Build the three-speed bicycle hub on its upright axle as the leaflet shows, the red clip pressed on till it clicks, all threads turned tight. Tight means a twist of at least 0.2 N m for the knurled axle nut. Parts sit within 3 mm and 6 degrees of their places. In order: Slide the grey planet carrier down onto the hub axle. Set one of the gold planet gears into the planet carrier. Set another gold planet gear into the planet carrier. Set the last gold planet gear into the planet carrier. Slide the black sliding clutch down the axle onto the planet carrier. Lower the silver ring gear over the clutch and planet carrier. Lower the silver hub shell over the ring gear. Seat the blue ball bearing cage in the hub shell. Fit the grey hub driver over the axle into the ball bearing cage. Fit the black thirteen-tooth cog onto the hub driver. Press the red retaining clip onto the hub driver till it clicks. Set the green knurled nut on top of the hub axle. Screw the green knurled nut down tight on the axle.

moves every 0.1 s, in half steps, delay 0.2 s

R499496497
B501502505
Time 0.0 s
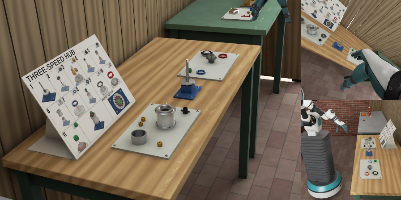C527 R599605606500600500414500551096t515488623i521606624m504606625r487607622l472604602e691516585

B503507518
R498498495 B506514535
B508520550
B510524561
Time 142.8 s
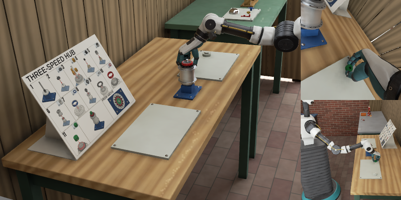C527 R532677675500600500401500490020t515529624i523564625m506565625r491540559l479540553e628636646

R501484496r499501499l500501499
R502466494500498500500
R501444479500488500500
R501432462498478499500
R499428449498468499500
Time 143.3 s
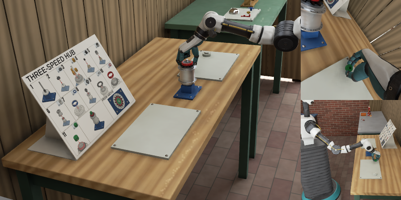C527 R532673675500600500401500488020t515529624i523564625m506565625r490541558l478541552e628636646

R498432446498462499500r500501500
R498436446498460499500t500508498m500495498r500501499
R498440446498458499500t500509498i500497499
R499444449498458499500t500508498r500501499l500501499
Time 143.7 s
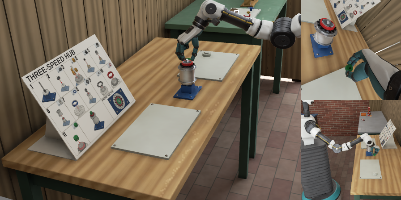C527 R531660665501600499406500466020t515529624i523564625m506565625r490542557l478541552e624633646

R499448451498460499500t500507499i500498500
R499450451498460499500
R498454452500460500500m500496498l501499501
R497456450500458500500r500500501
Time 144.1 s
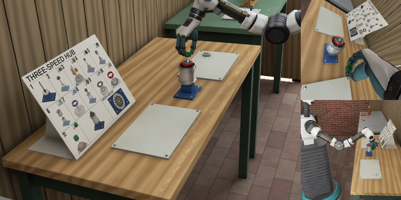C527 R530650655501600499419500441020t515529624i524564625m506565625r490543557l478542551e618627644

R498460452500460500500
R498462452500460500500
R498466452500460500500
R498468448499458502500
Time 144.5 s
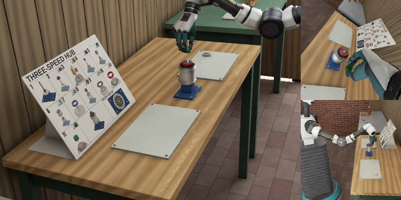C527 R529642646501600499440500420020t515529625i524564625m507565625r490543557l479541552e610620639

R498472448501458503500
R498480448501460503500
R498488448502460501500
R500504453500462500500
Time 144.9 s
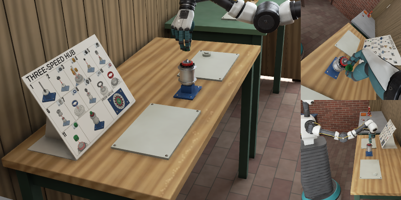C527 R528637636501600500466500406020t515529625i524564625m507565625r490543558l479541552e604612632

R501514462500466500500
R502524477499478502500
R504524489
R505518498502498501500
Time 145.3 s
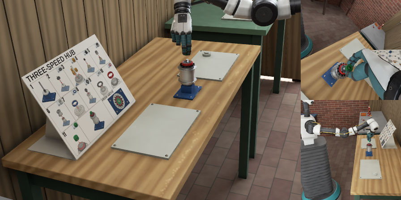C527 R527639627501600500490500400020t515529625i524564625m507565625r490543558l479541552e599603625

hold
hold
hold
hold
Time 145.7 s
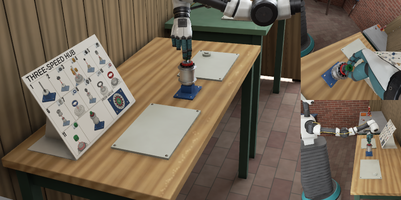C527 R527642627500600500493500400020t515529625i524564625m507565625r490543558l479541552e598602624

R505496498
R505498498
R507502498
R507506498
R507510498
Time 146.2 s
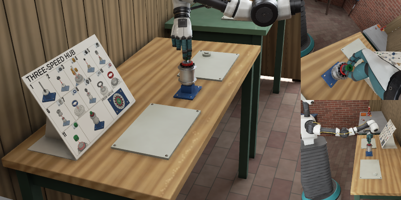C527 R527642627500600500493500400020t515529625i524564625m507565625r490543558l479541552e598603624

R505508498
hold
hold
R501500496500516500500t501506498m500497499
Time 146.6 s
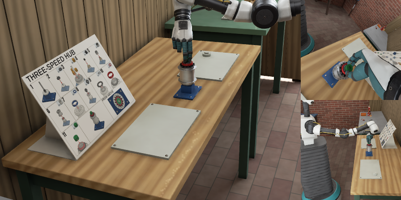C527 R527645627500600500493500400020t515529625i524564625m507565625r490543558l479541552e599605624

R501500496498534499500t500502500i500499500m500499500
R503500497497552501500t500501500
R503498497499564502500t500501500
R504498495500572500500m500499500
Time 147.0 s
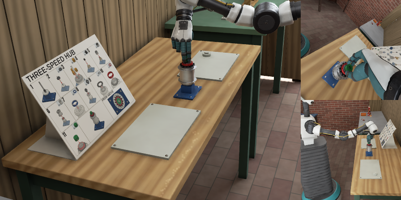C527 R527645627500600500478500402021t515528625i524564626m507565625r490543558l479541552e601610625

R503496497500584500500
R503496497500600500500
R503496497500610500500t501503500
R503498497500614500500m500499499
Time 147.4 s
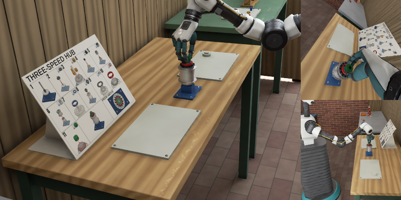C527 R527645627500600500430500428022t515527625i524564626m507565625r490543558l479541552e610628627

R503498497500616500500
R501498498500616500500t501503499
R501496498500614500500
R503496499501614498500t501503499m500498499
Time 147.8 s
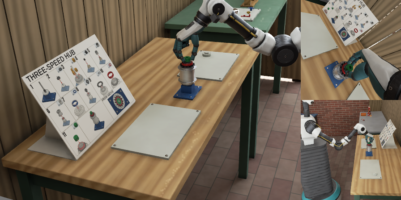C527 R527645627500600499400500500021t515529625i524564626m507566625r490543558l479541552e616640616

R503496499501614498500m500497499
R501496496501616498500
R501496496503616499500t501503499
R501496496501614498500i499498499
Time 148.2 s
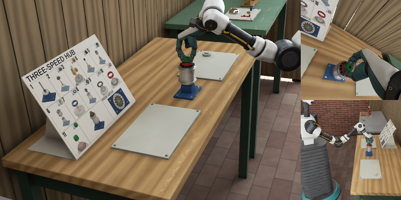C527 R527645627499600499430501571021t515529625i524565626m507565625r490543558l479541552e614638600

R503496499501602498500
R503496499501590498500m499497500
R503496499501578498500t500507498i499497499m499498499r500498508l500498507
R505494498500552500500t501515496i499493498m499495498r500498506l500498505
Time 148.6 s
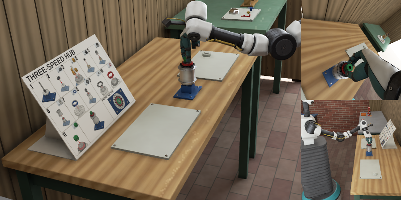C527 R527645627500600499497501600021t515529624i524565625m507565625r490543558l479541552e605625595

R505494498500524500500t502523492i499489496m500491496r500499501l500500501
Rt502526491i498486496m500489496l501501498
Rt502524491i498487496l501501498
Rm499490496r500500497l501501498
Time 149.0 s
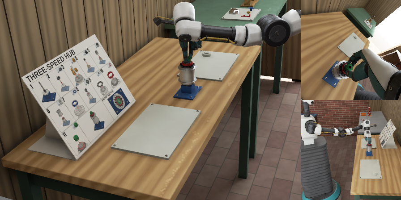C527 R527645627500600500528500596018t515531624i524564625m506564624r490541562l478540556e599612595

R503496499499494502500t501514496i499493498m500494498r500500499l500500499
R503496499499480502500t500502500i500499500m500499500r500500501l500500501
R504496499500460500500t500498500i500502500m500502500
R503496499500436500500t500497500i500504500m500504500
R503498499502420501500
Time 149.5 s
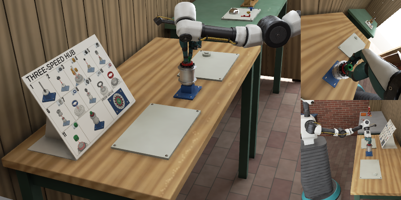C527 R527645627500600499522501597019t516530624i525564625m506564625r490541560l479540554e600615595

R503498499502406501500
R503498497500394500500m500499500
R503496499500388500500t500499500m500499500r500500502l500499501
R503496499502386501500i499500500m500501500l500500502
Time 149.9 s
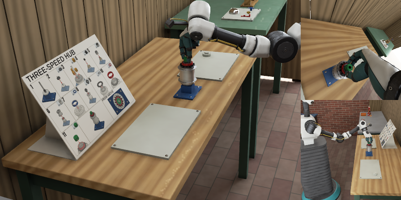C527 R527645627500600499471500596026t516527624i525568625m506568625r490541561l479540555e608629595

R503496499501386503500m500501500r500500502l500500502
R503496499499386502500t500499500r500500502l500500502
R503496499500386500500r500500502l501499502
R503496499500384500500
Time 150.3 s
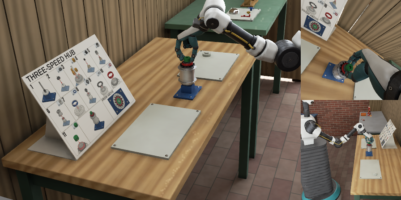C527 R527645627500600500411500546027t516526624i524568625m506568625r490541563l478540557e615640603

R501496498500384500500r500499501
R501494498500386500500r500499501
R503496499498386499500
R503496499498390499500
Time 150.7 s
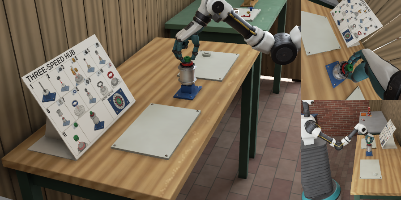C527 R527645627500600501405500468027t515526624i524568625m506568625r490541565l479539559e615638621

R503494499498406499500
R503494497498428499500
R504494499500446500500
R504496499500452500500
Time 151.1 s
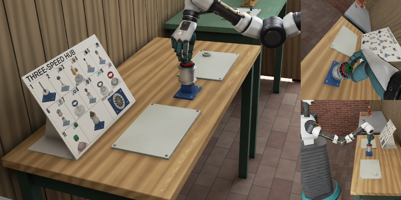C527 R527645627500600500453500412027t515526624i524568625m506568625r490540566l479539559e607623627

R503496499500454500500
R503496497500468500500
hold
hold
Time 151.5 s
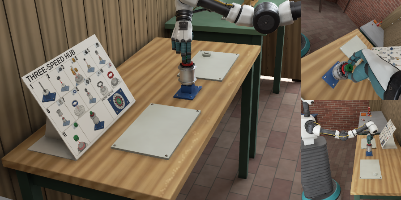C527 R527645627500600499487499401027t515525624i524568625m506568625r490540566l479539559e600607625

R505496498
hold
hold
hold
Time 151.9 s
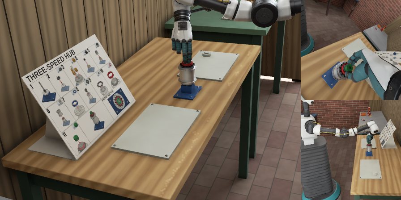C527 R527645627500600499493499400027t515525624i524568625m506568625r490540566l479539559e599604624

hold
R505496498
R508496496
hold
R505496498
hold
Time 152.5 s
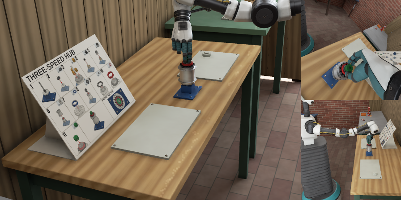C527 R527645627500600500493500400027t515525624i524568625m506568625r490540566l479539559e599605624

hold
R503496497500504500500t500502500
R503498497500510500500t501517496i499492498m500493498r500501499l500500499
R504498499502528501500t499504500i500495500m500496500r500501500l500500501
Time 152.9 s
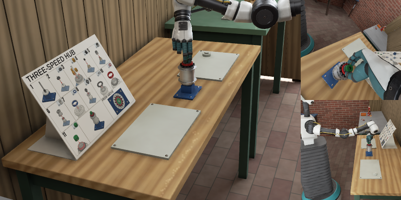C527 R527645627500600500493500400027t515525624i524568625m506568625r490540566l479539559e599605624

R505498498500546500500t501518495i499492498m500493498r500500499l500500499
R504496495500564500500t505537483i498484494m499485493r500500497l500501498
R504496495500580500500t508545474i497479491m499480489l501500497
R504496495499590502500t507539479i497483493m499483491r500500497l501501497
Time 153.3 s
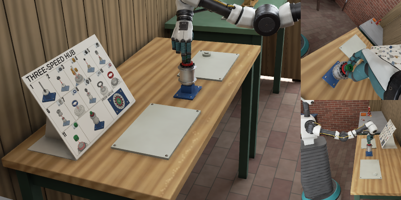C527 R527645627500600500475500403020t514530624i523564625m506565625r490541565l479539559e603614626

R502496494499600502500t506537481i497482493m499482492r500500497
R502496494500606500500t506532485i498484494m499484493l500500498
R499496496500610500500t505526489i499487496m500487495r500500497l500500498
R499496496500610500500t504520493i498490497m501490497l500500498
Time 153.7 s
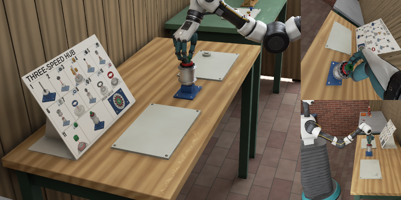C527 R527645627500600500424500435017t514532623i523563625m505564624r490540561l479540555e613632627

R501496496500610500500t503514496i498493498m501493498r500501497l500501498
R501496496501610498500t502510498i499495499m500495499l500501498
R501496496501610498500t503507498i499496499m500496499
R503496497503612499500r499501499l500501499
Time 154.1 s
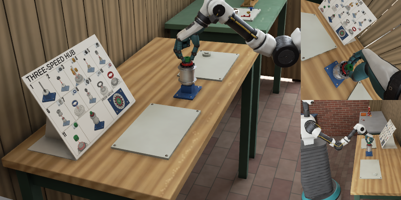C527 R527645627500600499400500506018t515531624i524564625m506565625r491541558l479540553e616641613

R503496497503612499500t502508498m500495498
R503496497503610499500t502513496i499492498m500493497r499502499
R503496499501610498500t502521493i498488497m500489496r500501500
R503496499501606498500t503525491i498486496m500488495r500501500
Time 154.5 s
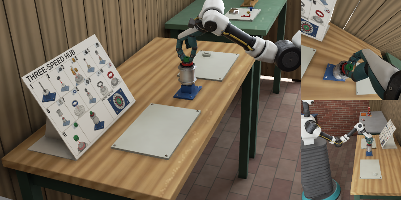C527 R527645627499600499432500573019t516531624i524565625m506565625r490542557l478542551e613637598

R503496497501596498500
R503496497501586498500t502522492i498488496m499490496
R505496498501566498500t501518494i498491497m499492497r500500499
R505496498500536500500t501515495i498492497m499494497
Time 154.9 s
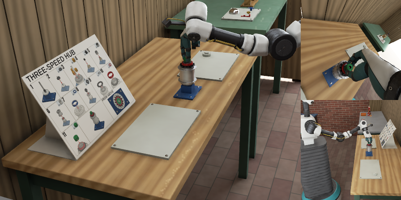C527 R527645627499600499498501600018t516531624i524564625m507564624r490543556l478542551e604623594

Rt501513496i498493498m500495498
Rt500512497
Rt500515496i499491498m500494498
R504496499500496500500t500513496i499492498m500495498
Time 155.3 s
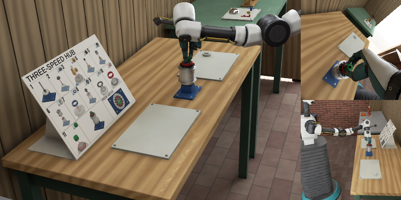C527 R527645627500600500528500596018t517531624i524564625m506564624r490543556l478542551e599612595

R505496498500484500500t500505498i499497499m500498499
R505496498500468500500t500499500i500501500m500501500
R505496498500444500500t500497500i500503500m500503500
R503496499500422500500i500503500m500504500
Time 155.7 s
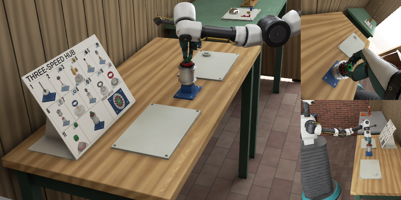C527 R527645627500600500525500597019t517530624i524564625m506564624r490543556l478542551e600614595

R503498499500406500500
R503498499500394500500m499500500
R503498499501388503500t499499500m500499500r500499502l500499501
R503496499501386503500m500500501r500500503l501498503
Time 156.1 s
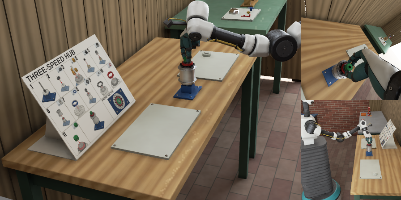C527 R527645627500600499476501597026t517527624i524568626m506567624r490543556l478542551e607628595

R503496499502386501500t499499500r500500503
R501496498500386500500t499499500r500500503l501498503
R501496498500384500500t499499500l500500502
R503496499499384502500t499499500r500500502l500500502
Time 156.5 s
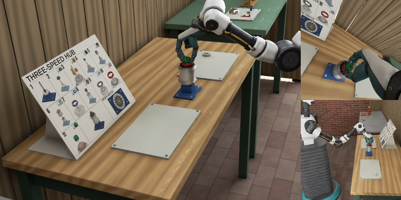C527 R527646627500600500414500552026t517526624i524568626m506568625r490542559l479540554e615639602

R503496499500384500500m500501500r500500502l500500502
R503494499500384500500l501499502
R503494499498386499500r500500502l500500502
R503496499498390499500r500500502l500500502
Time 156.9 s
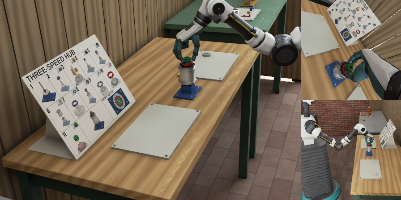C527 R527646627500600501403500474028t516525624i524568626m506568625r490542562l479539556e616639619

R503496499498398499500
R503494497498422499500r500499501l500500502
R503494499498442499500r500499501
R503496499500450500500
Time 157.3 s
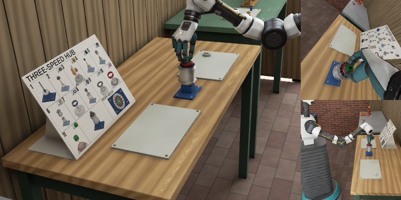C527 R527646627500600501449500414028t516525624i524568626m506569625r490542564l478539559e608624627

R503496499500450500500r500499501
R503494497500464500500
Rr500499501
R505496498502496501500
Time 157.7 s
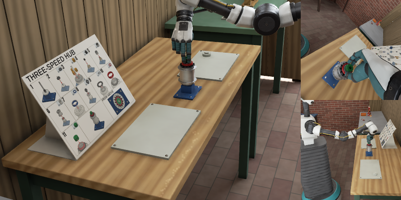C527 R527646627500600500485500401028t516525624i524568626m506569625r490541565l478539560e600609625

hold
hold
R505498498499504502500t499502500i500498500m500498500
R505498498499512502500t501516496i499492498m500492497r500500499l501500499
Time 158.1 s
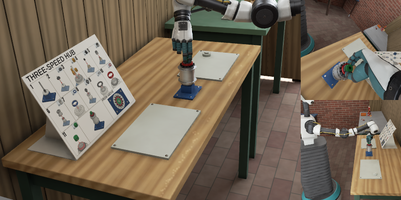C527 R527645627500600500493500400028t516525624i524568626m506569625r490540566l478539560e599604624

R504498499500530500500t504536486i498481494m500482493r500500497l501500497
R503496497500546500500t508551469i496473488m499475487
R504496495500562500500t508551466i496474488m499474486r500500497l501500497
R502496494500578500500t508550468i493477489m498473486r500500497l501500497
